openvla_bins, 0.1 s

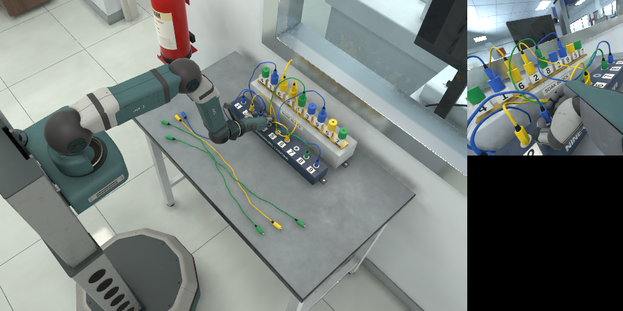R 106 -164 1642, 23 -45 86, 97 19 -16, 11, tips 17 29 108, 18 65 107, 6 44 72. Base. Camera 2125, -1 -57 -82

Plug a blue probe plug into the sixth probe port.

128 128 128 128 128 128 33 128 128 128 128 127 128 128 128 127 128 128 128
